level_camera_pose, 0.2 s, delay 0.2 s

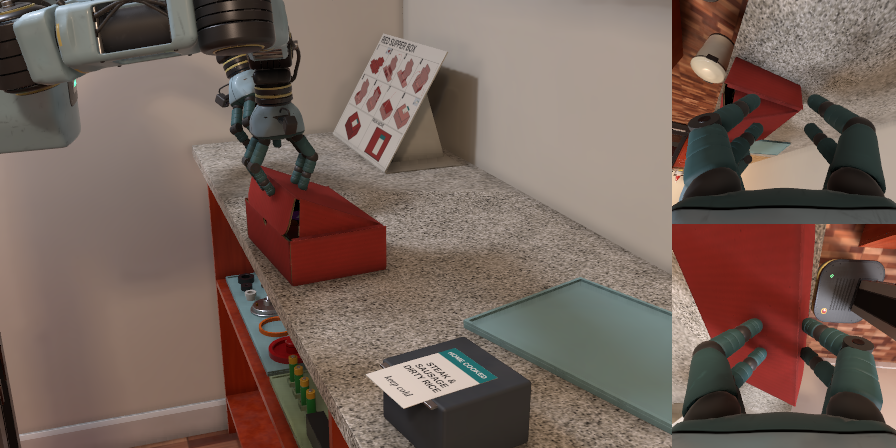R -101 377 1294, 3 100 1, -93 4 -35, 39, tips 19 -30 130, 19 25 130, -19 26 130, -19 -29 130. L -133 352 1489, 35 89 -29, 63 1 77, 48, tips 18 32 131, 19 -32 131, -19 -32 131, -19 32 131. Base. Camera 1389, -1 33 94, 100 3 0
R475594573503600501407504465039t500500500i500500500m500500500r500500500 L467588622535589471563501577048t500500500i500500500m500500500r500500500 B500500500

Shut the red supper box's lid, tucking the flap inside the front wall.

R475594573507600503407508464020t500505499i500495499m500494499r500507499 L467588622535589471563501577049
